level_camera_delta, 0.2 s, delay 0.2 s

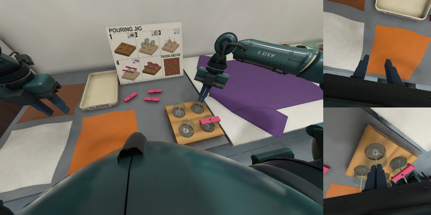R 174 343 321, -17 94 -28, 85 0 -53, 2. L -344 284 213, 0 100 0, 98 0 20, 39. Base. Head -12 52. Camera 446, 0 78 62, 100 0 0

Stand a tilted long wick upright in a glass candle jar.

R500500500500500500522 L500500500 E501500
